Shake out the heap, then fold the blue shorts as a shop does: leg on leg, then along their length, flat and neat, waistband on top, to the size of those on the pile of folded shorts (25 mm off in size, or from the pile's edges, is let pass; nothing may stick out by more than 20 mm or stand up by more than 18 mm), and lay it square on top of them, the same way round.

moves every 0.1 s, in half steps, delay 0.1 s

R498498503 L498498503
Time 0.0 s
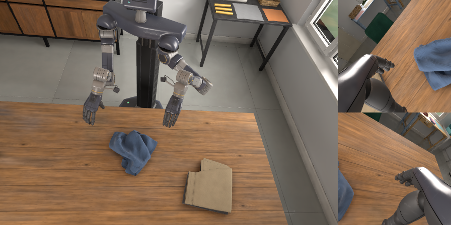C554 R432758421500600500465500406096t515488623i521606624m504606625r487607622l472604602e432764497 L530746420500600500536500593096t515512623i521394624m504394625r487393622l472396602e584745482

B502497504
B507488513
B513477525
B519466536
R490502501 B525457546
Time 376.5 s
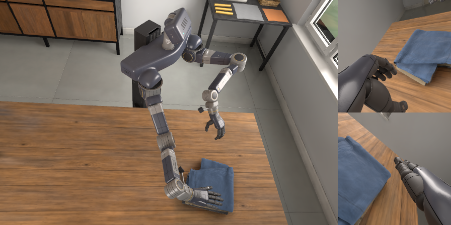C554 R576782320522598495598478499030t556604574i527644597m504653602r483645597l460623585e529763390 L598773412491597479431509572059t515491624i521416625m504416626r487415621l472413609e631711505

R535530511500512493500
R533530510500512493500
R532530509500510493500
R532530512501510494500
R534530513500510496500
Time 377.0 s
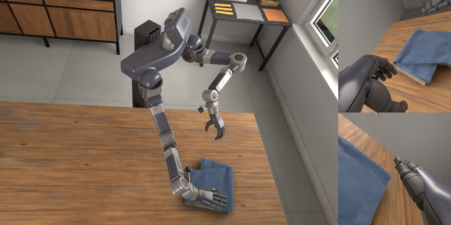C554 R586791322527596493595472489030t555604574i527644597m504653602r483645597l460623585e532770397 L598773412491597479431509572059t515491624i521416625m504416626r487415621l472413609e631711505

R535530515499510495500
R536530518500510493500
R534530517500510493500
R534530517499510495500
R534530517500512496500
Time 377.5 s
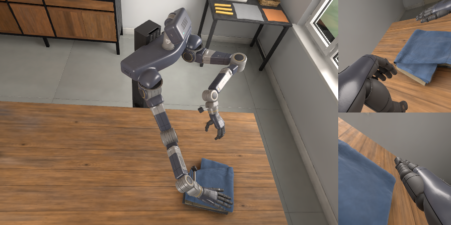C554 R596800325532594491592467479030t555604574i527644597m504653602r483645597l460623585e534776404 L598773412491597479431509572059t515491624i521416625m504416626r487415621l472413609e631711505

R532532516501512494500
R529534514500510493500
R523536513499510495500
R517536510500508496500
R514534508499504497500
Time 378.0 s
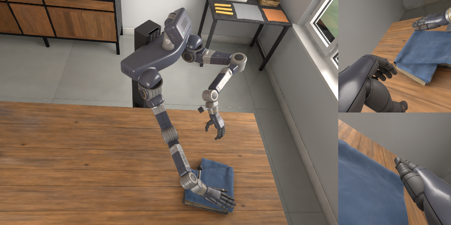C554 R604809329535593488588463470030t555604574i527644597m504653602r483645597l460623585e535780411 L598773412491597479431509572059t515491624i521416625m504416626r487415621l472413609e631711505

R510530503
R505524503
R502512501
hold
R499498502
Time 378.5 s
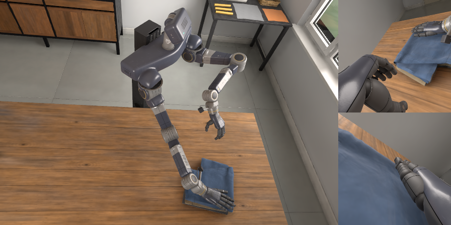C554 R607817329536592487587462468030t555604574i527644597m504653602r483645597l460623585e535781412 L598773412491597479431509572059t515491624i521416625m504416626r487415621l472413609e631711505

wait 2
R498500503
R498502503
hold
R499502502
R499502502
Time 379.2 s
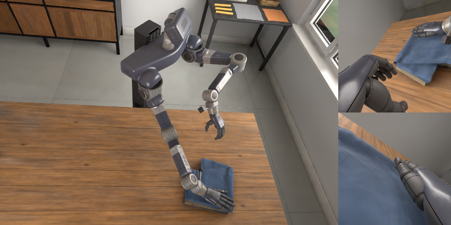C554 R607818329536592487587462468030t555604574i527644597m504653602r483645597l460623585e535781412 L598773412491597479431509572059t515491624i521416625m504416626r487415621l472413609e631711505

R499502502
R499502502
R498502503
R498502503
R499504502
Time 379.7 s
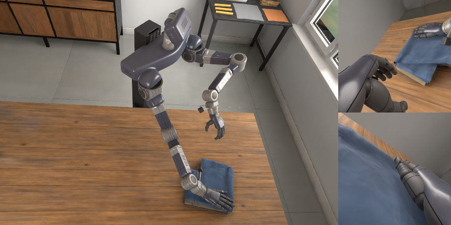C554 R607819329536592487587462468030t555604574i527644597m504653602r483645597l460623585e535781412 L598773412491597479431509572059t515491624i521416625m504416626r487415621l472413609e631711505

R499506502
R499504502
R498504503
R498506503
R498506503
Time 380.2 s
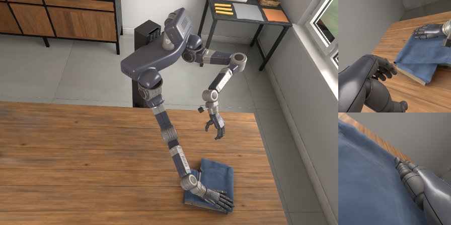C554 R606821329536592487587461468030t555604574i527644597m504653602r483645597l460623585e535781412 L598773412491597479431509572059t515491624i521416625m504416626r487415621l472413609e631711505

R499506502
R499506502
R498504503
R498504503
R498506503
